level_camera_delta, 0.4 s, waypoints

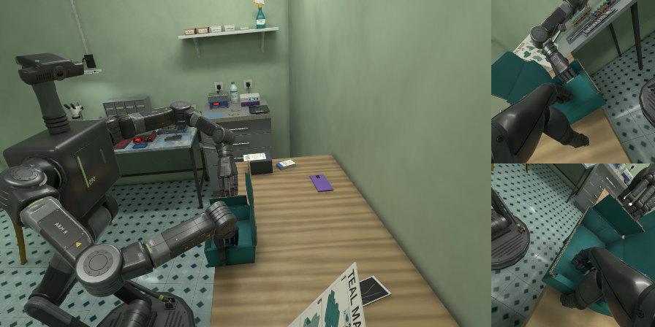R -126 675 712, 1 99 -12, -6 12 99, 64, tips 15 8 124, 21 91 125, 4 84 125, -12 82 122, -27 84 109. L -127 584 954, 1 100 -9, -6 9 99, 85, tips 15 3 125, 21 -97 126, 4 -97 125, -13 -100 121, -28 -101 104. Base. Camera 1548, -4 44 90, 100 8 0

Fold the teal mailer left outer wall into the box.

R498509497496500500498t499502500i500499500m500500500r500501500l500500500 L505510475500498500447t500473498i500518499m500513500r500510500l500510504 B500500500
